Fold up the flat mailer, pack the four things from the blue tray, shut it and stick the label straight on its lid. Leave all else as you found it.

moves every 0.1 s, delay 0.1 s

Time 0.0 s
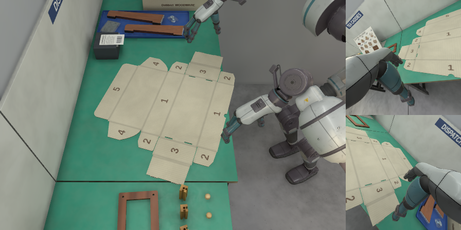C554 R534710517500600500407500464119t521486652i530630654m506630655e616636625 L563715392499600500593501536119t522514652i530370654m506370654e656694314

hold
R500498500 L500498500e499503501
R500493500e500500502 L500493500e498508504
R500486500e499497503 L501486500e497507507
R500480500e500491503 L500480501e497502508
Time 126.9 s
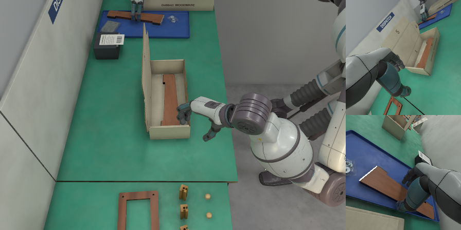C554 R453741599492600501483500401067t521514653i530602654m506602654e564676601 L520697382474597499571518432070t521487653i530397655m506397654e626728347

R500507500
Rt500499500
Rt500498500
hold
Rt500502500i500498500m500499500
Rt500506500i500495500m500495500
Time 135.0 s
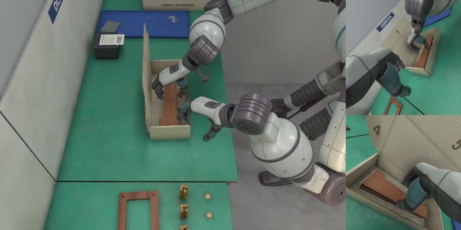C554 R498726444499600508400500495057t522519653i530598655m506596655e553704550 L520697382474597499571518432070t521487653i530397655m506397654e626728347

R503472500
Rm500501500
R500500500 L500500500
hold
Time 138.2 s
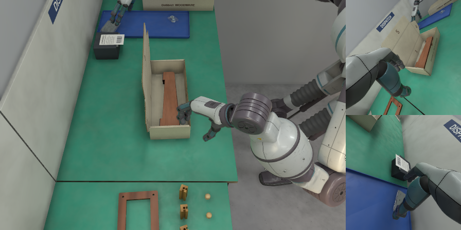C554 R433724573466594508460494408117t521489653i530627654m506627655e572680608 L520697382474597499571518432070t521487653i530397655m506397654e626728347

R466510508504495503500
R471508507503496503500
R473508507503497502500
R482506504502498501500
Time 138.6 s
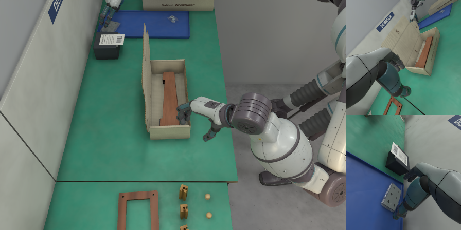C554 R418729577461592508468495405117t521489653i530627654m506627655e555676589 L520697382474597499571518432070t521487653i530397655m506397654e626728347

R493502500502499501500
hold
hold
hold
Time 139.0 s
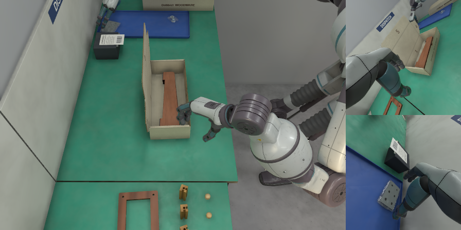C554 R415730578460591509470496405117t521489653i530627654m506627655e550672582 L520697382474597499571518432070t521487653i530397655m506397654e626728347

hold
R499500499
R499500499
hold
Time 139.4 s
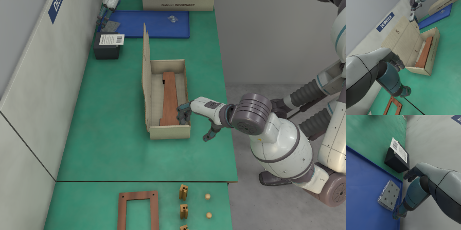C554 R414730577460591509470496405117t521489653i530627654m506627655e550672582 L520697382474597499571518432070t521487653i530397655m506397654e626728347

hold
R501510501
R502519501
R502521500
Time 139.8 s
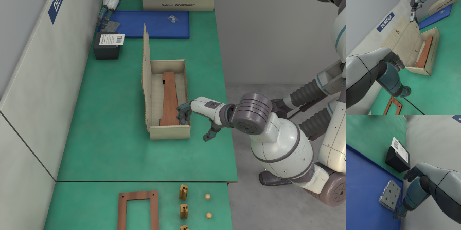C554 R415733578460591509470496405117t521489653i530627654m506627655e549672581 L520697382474597499571518432070t521487653i530397655m506397654e626728347

R500516500
R500514500
R500512499
R501512500
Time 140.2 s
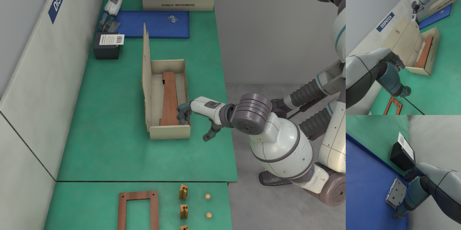C554 R415740578460591509470496405117t521489653i530627654m506627655e549674578 L520697382474597499571518432070t521487653i530397655m506397654e626728347

R500511500
R500507500
hold
hold
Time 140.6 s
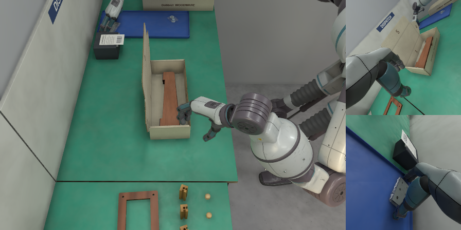C554 R415743578460591509470496405118t521489652i530627654m506627655e548675576 L520697382474597499571518432070t521487653i530397655m506397654e626728347

hold
Rt501507501i500496500m500497499
Rt501510501i500492500m500494500
R500502500t501513501i500489500m500491500
Rt501514500i500488500m500490500
Rt501513501i501488501m500489500
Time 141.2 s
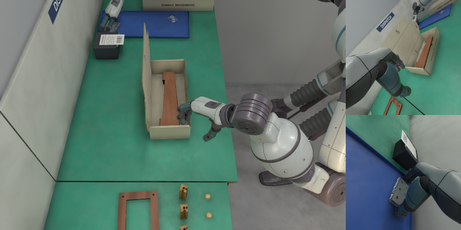C554 R415743578460591509470496405102t520497653i529619654m506620655e548675576 L520697382474597499571518432070t521487653i530397655m506397654e626728347

Rt501501501i501497501m500489500
Rt502506501i501495501m500501500
Rt502512501i500492501m500503500
Rt502519501i500489501m500502500
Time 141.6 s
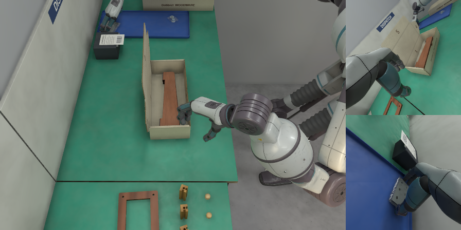C554 R415743578460591509470496405094t520500653i529616654m506612655e548675576 L520697382474597499571518432070t521487653i530397655m506397654e626728347

Ri500488501m500498500
Ri500487501
R500503500
R500497500t503517500
R500487500
R499477500
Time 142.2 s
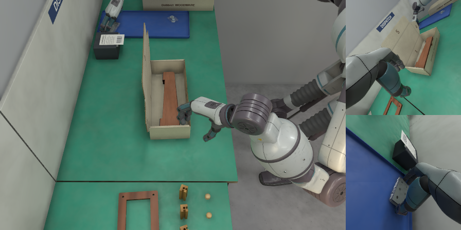C554 R415742578460591509470496405091t520502653i530616654m506613654e548675577 L520697382474597499571518432070t521487653i530397655m506397654e626728347

R500473500e504491513
R501479500
R501489500
hold
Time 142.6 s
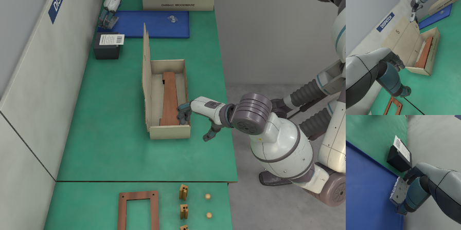C554 R415733578460591509470497405091t520503653i530617654m506612655e550673582 L520697382474597499571519432070t521487653i530397655m506397654e626728347

hold
hold
R511495497499502499500
R523490494498504498500
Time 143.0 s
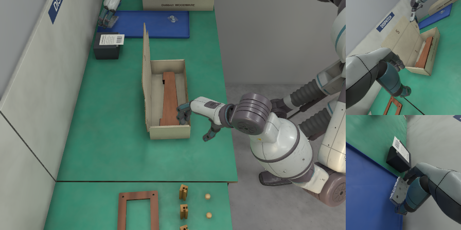C554 R415732578460591509470496405091t520503653i530617654m506612655e550673582 L520697382474597499571518432070t521487653i530397655m506397654e626728347

R529489494498504498500
R534487492498505498500
R542485488497507497500
R547483485497507497500e543503544
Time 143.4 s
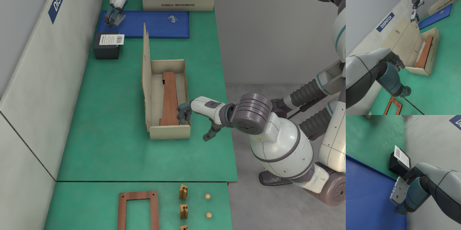C554 R427728575464593510463496407091t520503653i530617654m506612655e564679599 L520697382474597499571519432070t521487653i530397655m506397654e626728347

R548482484497507497500e541497539
R547484482497508497500t502515501e537495533
R545486478497509498500
R543490472498510498500
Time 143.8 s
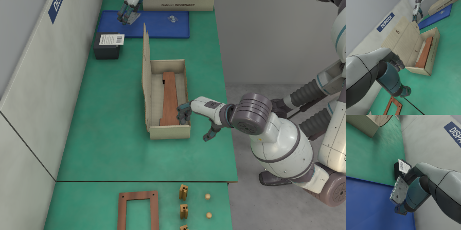C554 R447720569469594512452495413091t521503653i530617654m506612655e582679617 L520696382474597499571519432070t521487653i530397655m506397654e626728347

R540491468499511499500
R537493464501511500500
R535495461501512500500
R534497458502512501500
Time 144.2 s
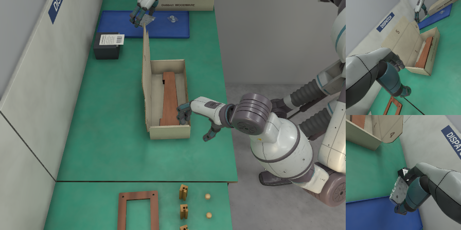C554 R465717556472594517438495422091t521503653i530617654m506612654e592678625 L520697382474597499571518432070t521487653i530397655m506397654e626728347

R534498457502512501500
R534498457502513501500
R533497457502513501500e489512488
R532497456502511501500
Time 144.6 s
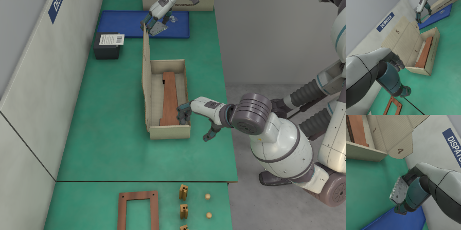C554 R481716538474593525424496435091t521503653i530617654m506612655e593682623 L520697382474597499571518432070t521487653i530397655m506397654e626728347

R529498456503509501500
R524499456502504501500
R517500455502498501500
R511501454501491500500e479509478
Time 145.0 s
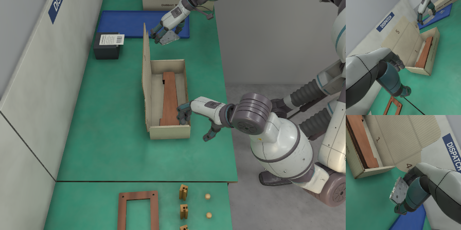C554 R494715519475592531416496445091t521503653i530617654m506612655e585689615 L520697382474597499571518432070t521487653i530397655m506397654e626728347

R505500453500485500500e480504481
R501500454500482499500
R500501454500481499500
R500501454500481500500
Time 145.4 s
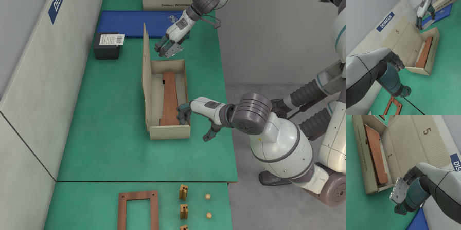C554 R497715499469591527428496430091t521503653i530617654m506612655e577692605 L520697382474597499571518432070t521487653i530397655m506397654e626728347

R500501454499481500500
R500501453499481500500
R500500454499481500500e481498478
R500500454499481500500e480496478
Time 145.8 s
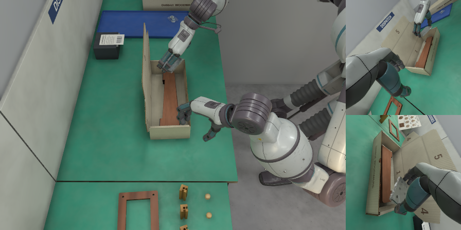C554 R497716478463591518451497413091t521503653i530617654m506612655e569694595 L520697382474597499571518432070t521487653i530397655m506397654e626728347

R499500454499481500500
R499501454499481500500
R499500454499481500500
R500501456499481500500
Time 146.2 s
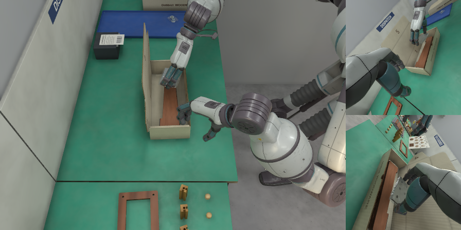C554 R497716457459591506478497403091t521503653i530617654m506612655e560693584 L520697382474597499571518432070t521487653i530397655m506397654e626728347

R500503458499483500500
R499509467499487500500
R500520480500492500500
R500529492500496500500
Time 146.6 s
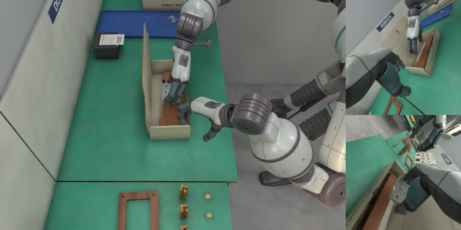C554 R498718439459591495503496400091t521503653i530617654m506612655e553692571 L520697382474597499571518432070t521487653i530397655m506397654e626728347

R500532498
R500528501
R501520500
R500513500
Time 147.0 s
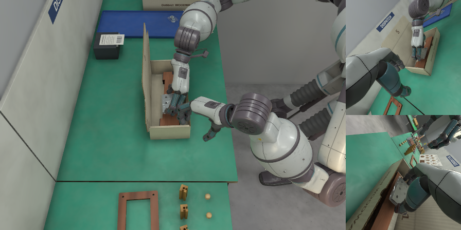C554 R498731437460591494506496400091t521503653i530617654m506612655e556698569 L520697382474597499571518432070t521487653i530397655m506397654e626729347

R500511500e502502501
R500508501
R500504501
hold
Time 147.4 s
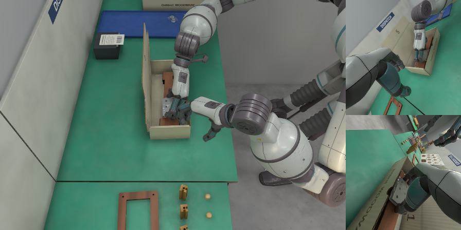C554 R497736436459591494506496400091t521503653i530617654m506612655e557699570 L520697382474597499571518432070t521487653i530397655m506397654e626728347

hold
hold
Rt501507501i500493501
R500499501t499500500i500500501
R500492501t500499500i500501500m500501500
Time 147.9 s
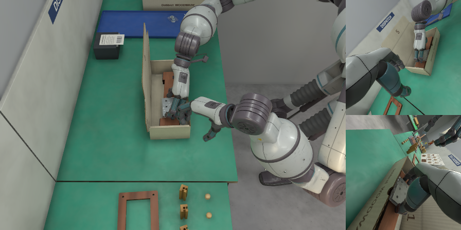C554 R498736436459591494506497400091t520503653i530617654m506612654e557699569 L520697382474597499571518432070t521487653i530397655m506397654e626729347

R500484500
R501477500t500499500i500500499m500502500
R502472500t500499500i500501500m500502500
R504465500t500496500i500504500m500505500
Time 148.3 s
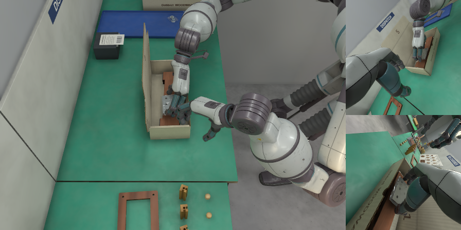C554 R498730437459591494506496400094t520501653i530619654m506613654e555697570 L520697382474597499571518432070t521487653i530397655m506397654e626728347

R506464500t501496500i500503500m500506500
R504476500i499500500m500505500
Ri499498500
Rt501499500
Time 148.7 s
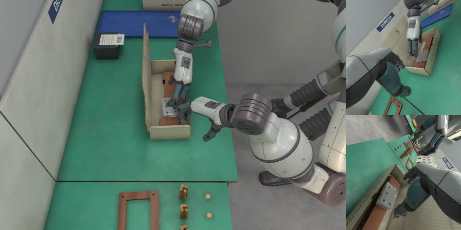C554 R500716437459591494506496400103t520497653i530622654m506619654e552692570 L520697382474597499571518432070t521487653i530397655m506397654e626728347

hold
hold
Re504511495
Re509524488
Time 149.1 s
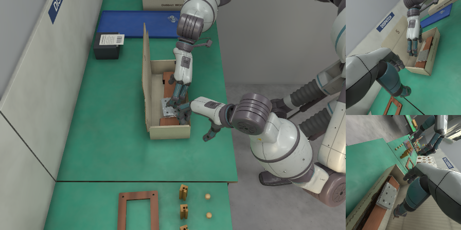C554 R500716437459591494506496400103t521496653i529620654m505619654e552692570 L520697382474597499571518432070t521487653i530397655m506397654e626728347

R500500500e513531484
Re513531482
Re513530481
Re514530479
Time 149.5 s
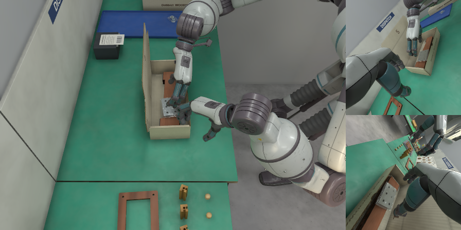C554 R500716437460591494507496400103t521496653i529620654m505619654e557703564 L520697382474597499571518432070t521487653i530397655m506397654e626728347

R499500500e515528477
Re515527476
Re512521480
hold
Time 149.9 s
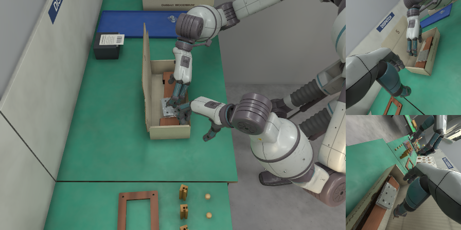C554 R500716437460591493507496400103t521496653i529620654m506619654e564716555 L520697382474597499571518432070t521487653i530397655m506397654e626728347

hold
hold
R500500526499506496500t500501500i500498500m500499500
R499499551499512493500t500504500i500494500m500496500
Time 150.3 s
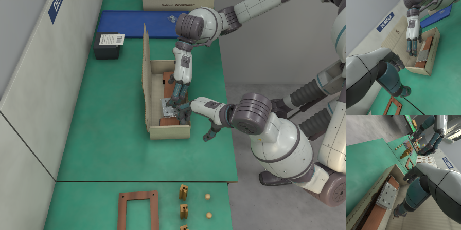C554 R500716437460591494507496400103t521496653i529620654m506619654e566718552 L520697382474597499571518432070t521487653i530397655m506397654e626728347

R499499562498514492500t500507500i500491500m500492500
R499499562498514491500t500510500i500490500m500490500
R499500561499514491500t500511500i500489500m500489500e521502535
R499500559499514492500t500511500i500489500m500489500
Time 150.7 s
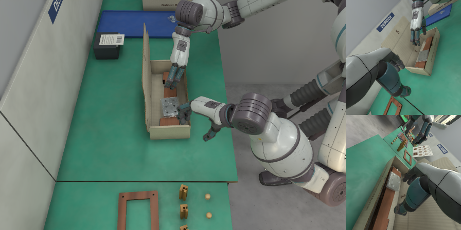C554 R499716461470595498487494401088t521503653i529611654m506612654e573719568 L520697383474597499571519432070t521487653i530397655m506397654e626728348

R499500560499514491500t500511500i500494500m500489500
R498499561498514491500t500509500i500494500m500495500
R499500561498514492500t500503500i500496501m500496500
R499500560499514492500t500502500
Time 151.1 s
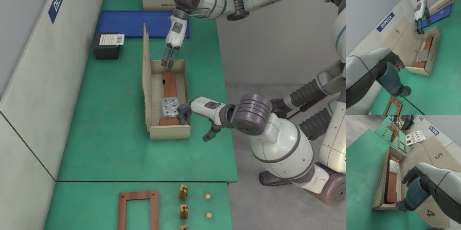C554 R499716488482598500465494406064t521516653i529601654m506599655e582719583 L520697382474597499571519432070t521487653i530397655m506397654e627728347

R499500560499514491500i500498500m500498500
R498501560499513492500t500507499i500495499m500496499
R499503560500512493500t500501500i501499500m500499500e522493527
R500504560500511495500
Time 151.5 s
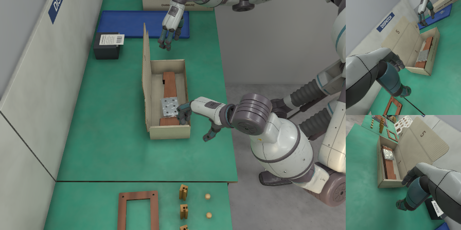C554 R498716514495600500446497416057t521519653i529596654m506597654e592715598 L520697382474597499571519432070t521487653i530397655m506397654e627728348

R501507560500509497500
R502509560500508498500i500501500m500501500
R502511559501507499500
R502512559501506500500
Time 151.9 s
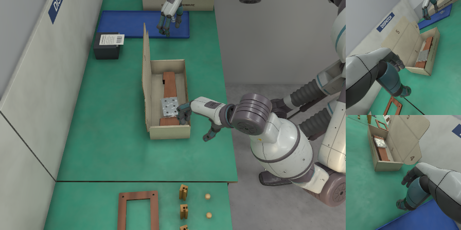C554 R498719541500600500434500425057t521519653i530597655m506597654e603712610 L520697382474597499571519432070t521487653i530397655m506397654e626728347

R502512559501506500500e529493519
R502511559500507500500
R502511559500507500500
R502511559501506500500
